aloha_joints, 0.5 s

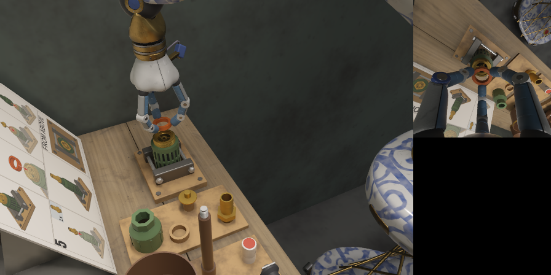R joints 23 44 0 70 -1 67 -131, 582 -226 147, -1 0 -100, -31 95 0, 34, tips 0 -25 147, 21 12 147, -22 12 146. Torso joints 475. Base. Camera 593 383 580, -13 -77 -63, -98 20 -5
[0.409, 0.762, 0.007, 1.218, -0.013, 1.165, -2.289, 0.24, 0.000, -0.025, 0.147, 0.021, 0.012, 0.147, -0.022, 0.012, 0.146, 0.475, 0.000, 0.000, 0.000]

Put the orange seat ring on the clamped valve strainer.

[0.411, 0.794, 0.010, 1.250, -0.016, 1.100, -2.287, 0.14, 0.000, -0.018, 0.144, 0.013, 0.008, 0.143, -0.014, 0.009, 0.143, 0.475, 0.000, 0.000, 0.000]
